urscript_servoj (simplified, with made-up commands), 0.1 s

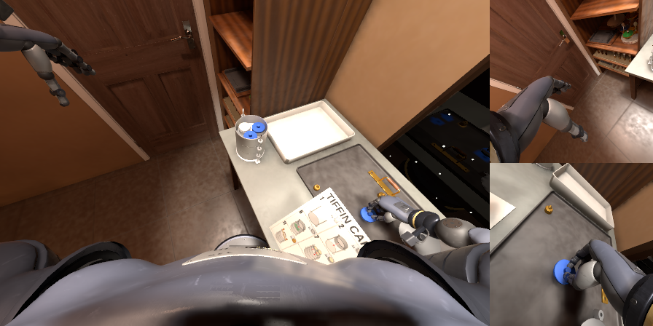R joints 81 108 -136 109 133 -5 -69, 266 -487 849, 0 0 -100, 96 28 0, 2, tips 15 33 124, 16 57 125, 7 44 68, -10 40 60, -21 39 54. L joints 63 78 -30 112 78 -91 28, 480 400 1243, 0 0 -100, -100 0 0, 96, tips 15 12 123, 21 -106 124, 4 -106 125, -13 -107 122, -28 -104 102. Torso joints 789. Base. Camera 117 -1 1484, 51 0 -86, 0 -100 0
right: servoj([1.4201, 1.8893, -2.3656, 1.9031, 2.3218, -0.0821, -1.1960])
right: rq_move(249)
right: set_thumb([0.015, 0.033, 0.124])
right: set_index([0.016, 0.057, 0.125])
right: set_middle([0.007, 0.044, 0.068])
right: set_ring([-0.010, 0.040, 0.060])
right: set_little([-0.021, 0.039, 0.054])
left: servoj([1.0935, 1.3549, -0.5251, 1.9634, 1.3653, -1.5834, 0.4934])
left: rq_move(0)
left: set_thumb([0.015, 0.012, 0.123])
left: set_index([0.021, -0.106, 0.124])
left: set_middle([0.004, -0.106, 0.125])
left: set_ring([-0.013, -0.107, 0.122])
left: set_little([-0.028, -0.104, 0.102])
set_torso([0.789])
set_base([0.000, 0.000, 0.0000])

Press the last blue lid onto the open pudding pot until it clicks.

right: servoj([1.0868, 1.8965, -2.0253, 1.9892, 2.2821, -0.0655, -1.0704])
right: rq_move(255)
right: set_thumb([0.016, 0.043, 0.120])
right: set_index([0.018, 0.046, 0.121])
right: set_middle([0.007, 0.044, 0.065])
right: set_ring([-0.010, 0.041, 0.057])
right: set_little([-0.021, 0.040, 0.052])
left: servoj([1.0939, 1.3530, -0.5258, 1.9618, 1.3640, -1.5841, 0.4928])
set_base([0.000, 0.000, -0.0003])
